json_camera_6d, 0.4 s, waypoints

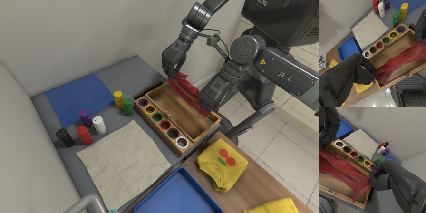R 59 -133 675, -3 60 80, -76 50 -41, 0, tips 18 47 121, 21 60 126, 3 52 124, -13 50 122, -27 52 109. L 175 -19 596, 18 37 91, 75 -65 12, 0, tips 17 -46 121, 18 -59 126, 4 -53 123, -13 -51 122, -27 -53 109. Base. Camera 608, 8 -62 -78
{"right": {"position": [0.059, -0.133, 0.675], "rotation": [0.645, 0.621, -0.445, -0.763, 0.500, -0.409], "gripper": 0.000, "thumb": [0.018, 0.047, 0.121], "index": [0.021, 0.060, 0.126], "middle": [0.003, 0.052, 0.124], "ring": [-0.013, 0.050, 0.122], "little": [-0.027, 0.052, 0.109]}, "left": {"position": [0.175, -0.019, 0.596], "rotation": [-0.641, -0.660, 0.392, 0.747, -0.655, 0.119], "gripper": 0.000, "thumb": [0.017, -0.046, 0.121], "index": [0.018, -0.059, 0.126], "middle": [0.004, -0.053, 0.123], "ring": [-0.013, -0.051, 0.122], "little": [-0.027, -0.053, 0.109]}, "base": [0.000, 0.000, 0.000]}

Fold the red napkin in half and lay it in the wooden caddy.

{"right": {"position": [0.067, -0.131, 0.691], "rotation": [0.645, 0.622, -0.444, -0.764, 0.500, -0.408], "gripper": 0.000, "thumb": [0.020, 0.070, 0.108], "index": [0.020, 0.039, 0.117], "middle": [0.005, 0.047, 0.121], "ring": [-0.013, 0.051, 0.122], "little": [-0.027, 0.052, 0.109]}, "left": {"position": [0.184, -0.017, 0.611], "rotation": [-0.641, -0.660, 0.392, 0.746, -0.655, 0.120], "gripper": 0.000, "thumb": [0.019, -0.068, 0.109], "index": [0.020, -0.039, 0.118], "middle": [0.004, -0.048, 0.121], "ring": [-0.013, -0.051, 0.122], "little": [-0.027, -0.053, 0.109]}, "base": [0.000, 0.000, 0.000]}
